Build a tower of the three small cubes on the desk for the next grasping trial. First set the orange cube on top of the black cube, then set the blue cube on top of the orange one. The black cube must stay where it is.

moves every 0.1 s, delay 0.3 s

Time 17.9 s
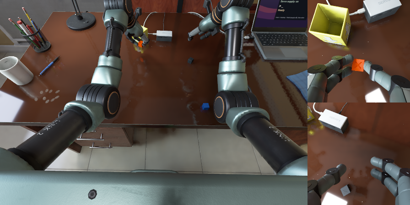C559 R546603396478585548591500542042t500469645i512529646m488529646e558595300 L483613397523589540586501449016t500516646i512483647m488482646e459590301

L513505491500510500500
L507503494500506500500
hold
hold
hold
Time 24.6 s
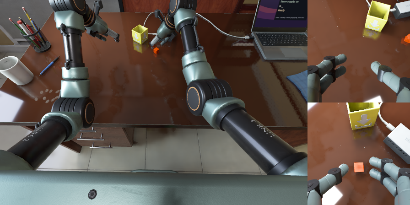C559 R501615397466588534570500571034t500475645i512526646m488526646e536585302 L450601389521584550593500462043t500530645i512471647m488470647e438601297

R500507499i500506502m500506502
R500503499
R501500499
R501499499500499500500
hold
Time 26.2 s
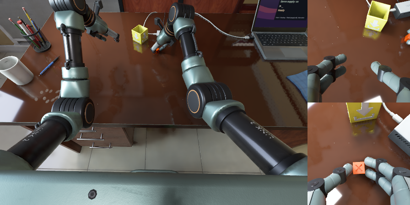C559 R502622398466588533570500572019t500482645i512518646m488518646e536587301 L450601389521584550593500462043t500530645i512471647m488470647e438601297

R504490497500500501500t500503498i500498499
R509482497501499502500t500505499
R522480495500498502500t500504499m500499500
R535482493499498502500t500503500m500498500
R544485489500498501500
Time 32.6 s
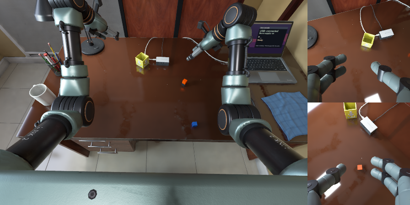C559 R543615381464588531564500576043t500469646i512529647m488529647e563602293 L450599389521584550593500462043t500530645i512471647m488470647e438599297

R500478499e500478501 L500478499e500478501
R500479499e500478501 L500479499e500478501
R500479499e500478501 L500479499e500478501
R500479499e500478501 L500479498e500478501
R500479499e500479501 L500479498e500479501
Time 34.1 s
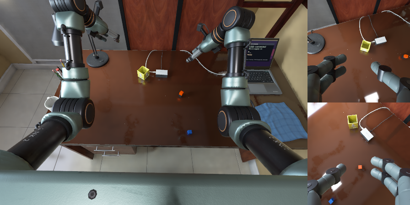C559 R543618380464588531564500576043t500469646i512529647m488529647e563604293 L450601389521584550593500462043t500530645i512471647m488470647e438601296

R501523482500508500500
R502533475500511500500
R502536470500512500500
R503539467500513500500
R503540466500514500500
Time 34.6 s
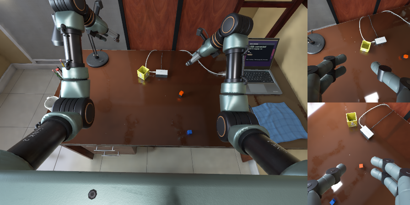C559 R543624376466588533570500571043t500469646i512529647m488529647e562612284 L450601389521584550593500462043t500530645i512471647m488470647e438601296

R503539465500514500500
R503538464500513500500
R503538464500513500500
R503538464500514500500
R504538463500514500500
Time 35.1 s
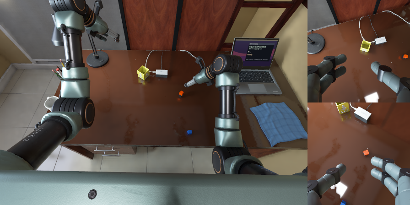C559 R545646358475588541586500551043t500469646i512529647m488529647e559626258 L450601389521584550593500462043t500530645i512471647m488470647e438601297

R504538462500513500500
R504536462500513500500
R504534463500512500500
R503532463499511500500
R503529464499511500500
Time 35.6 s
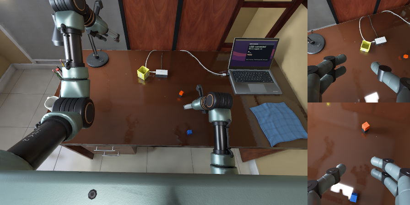C559 R548668339486588546596501528043t500469646i512529647m488529647e553630231 L450601389521584550593500462043t500530645i512471647m488470647e438601297

R503521470500509499500
R502516476500507499500
R501508487
hold
hold
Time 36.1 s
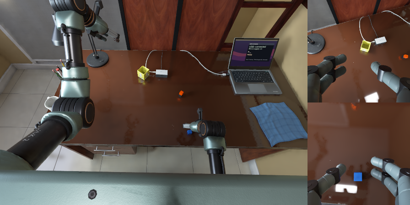C559 R550682322495588547600500510043t500469646i512529647m488529647e550627215 L450601390521584550593500462043t500530645i512471647m488470647e438601297

hold
R498505496t500505500i500496500m500496500
R496511494501500500500t500504499i500498500m500498500
R497515495t500504499i500497500m500497500
R499515498i500499500m500499500
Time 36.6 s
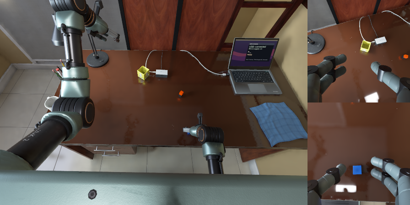C559 R550685319497588547600500507043t500469646i512529647m488529647e548626211 L450601390521584550593500462043t500530645i512471647m488470647e438601297

R501514500t500503500i500498500m500498500
R501512500t500501500
R500509499t500502500i500498500m500498500
R500506499t500499500i500499500m500499500
R500503499
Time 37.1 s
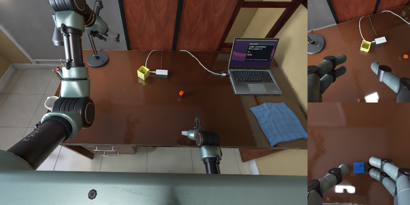C559 R549693317497588547600500507035t500474645i512526646m488526647e549626211 L450601390521584550593500462043t500530645i512471647m488470647e438601297

R500501499
hold
hold
Rt500503500i500496500m500496500
Rt500504500m500495500
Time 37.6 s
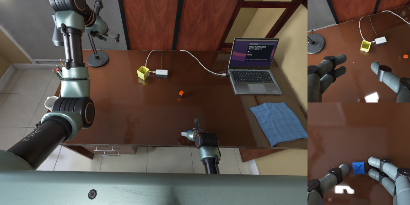C559 R549696317497588547600500507034t500474645i512525646m488525646e549626212 L450601390521584550593500462043t500530645i512471647m488470647e438601297

Rt500504500i500495500
Rt500504500i500495500m500495500
Rt500504500i500495500m500495500
Rt500504500i500495500
Rt500504500i500495500m500495500
Rt500504500i500495500m500495500
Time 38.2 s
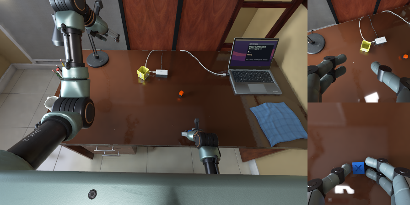C559 R549696317497588547600500507023t500479645i512519646m488519646e549626212 L450601390521584550593500462043t500530645i512471647m488470647e438601297

Rt500501500i500499500m500499500
R500498500t500503499i500498499m500498499
R500491503500498501500m500499499
R500482508500495501500t500505499i500496499m500497499
R501479519500492501500
R501480531501488500500
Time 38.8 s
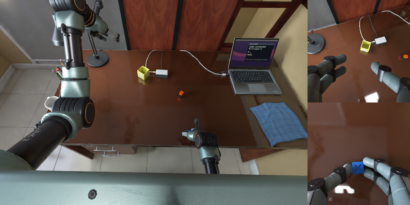C559 R549696317497588547600500507018t500481646i512516647m488516647e549626212 L450601390521584550593500462043t500530645i512471647m488470647e438601297

R500482540501485499500
R500486543501484499500
R500487545501484499500
R500488545500483499500
R501489544500483500500
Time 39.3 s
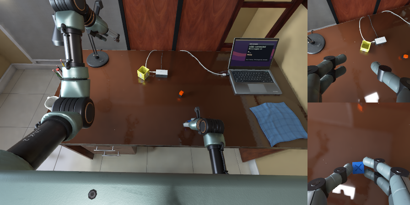C559 R549686331488588546597500525017t500482646i512516647m488516647e555629224 L450601390521584550593500462043t500530645i512471647m488470647e438601297

R502490544500483500500
R502492542500483500500
R502492542500483500500
R503494537500485500500
R503497532499486500500
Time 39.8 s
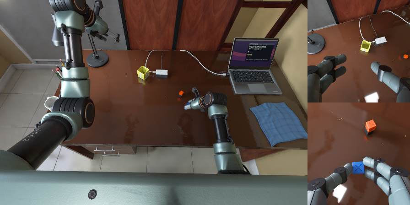C559 R548681355475588541584499554017t500482646i512516647m488516647e562628251 L450601389521584550593500462043t500530645i512471647m488470647e438601297

R502501522499488500500
R502501514499491500500
R501501505
R501499500500499500500
R500499498
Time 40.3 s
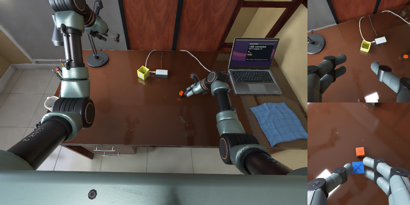C559 R549679374465588531566500575017t500482646i512516647m488516647e566617276 L450601389521584550593500462043t500530645i512471647m488470647e438601296

R500498499501500500500
hold
hold
R493500504
R486501509
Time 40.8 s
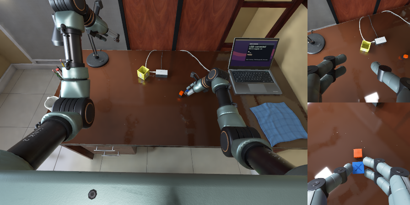C559 R550680376463588529563500578017t500482646i512516647m488516647e566615280 L450601389521584550593500462043t500530645i512471647m488470647e438601297

R485503510
R487506508
R492508505
R497509502
R499508499
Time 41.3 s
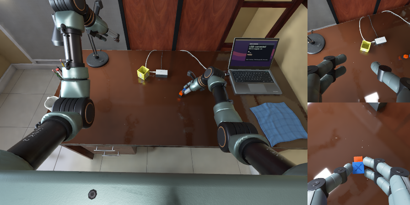C559 R545681379463588529563500578017t500482646i512516647m488516647e563613284 L450601389521584550593500462043t500530645i512471647m488470647e438601297

R500505498
R500502498
hold
hold
Rt500503499i500497499m500498500
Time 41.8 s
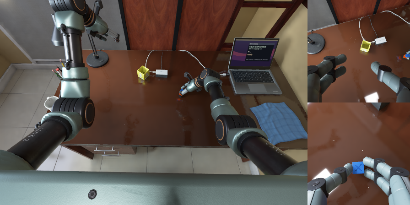C559 R543686381463588529563500578017t500482646i512516647m488516647e562609287 L450601389521584550593500462043t500530645i512471647m488470647e438601296

Rt500501500i500499500m500499500
Rt500499500i500501500m500501500
Rt500498500i500502500m500502500
Rt500496500i500504500m500504500
R500497499t500496500i500505500m500505500
R500486499500500501500t500489500i500512500m500511500
R501475496t500485500i500517500m500516500
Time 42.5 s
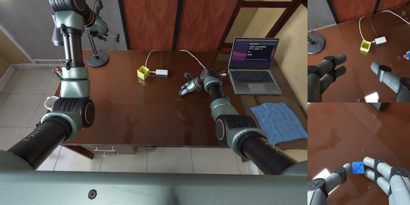C559 R543686381463588529563500578019t500481646i512517647m488517647e562609288 L450601389521584550593500462043t500530645i512471647m488470647e438601297

R507468488500500501500t500487499i500514499
R513467478
R518468470
R519471465i500501500
R517478466500500500500
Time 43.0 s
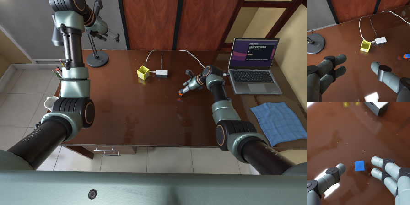C559 R545676377462588529563501578052t500465646i512534647m488533647e565616279 L450601389521584550593500462043t500530645i512471647m488470647e438601296

R512485472500500499500
R507492483
R502497493
hold
hold
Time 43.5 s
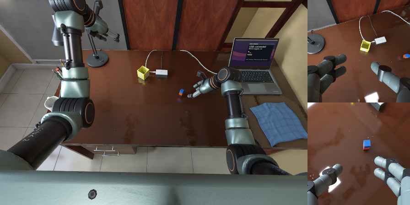C559 R553664363463588530563500578056t500463645i512536647m488535647e571622266 L450601389521584550593500462043t500530645i512471647m488470647e438601297

hold
hold
hold
hold
hold
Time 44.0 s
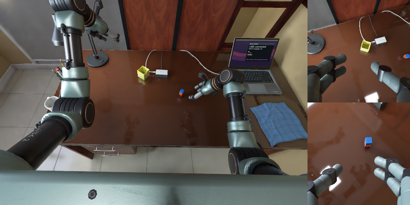C559 R554664361463588529563500578056t500463645i512536647m488535647e572623264 L450601389521584550593500462043t500530645i512471647m488470647e438601297

hold
hold
hold
hold
hold
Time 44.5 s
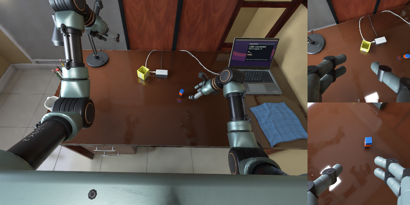C559 R554664361463588529563500578056t500463645i512536647m488535647e572623265 L450601389521584550593500462043t500530645i512471647m488470647e438601297

hold
hold
hold
hold
hold
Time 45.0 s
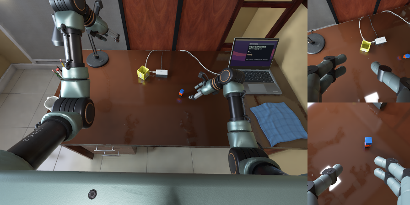C559 R554664361463588529563500578056t500463645i512536647m488535647e572623265 L450601389521584550593500462043t500530645i512471647m488470647e438601297

done
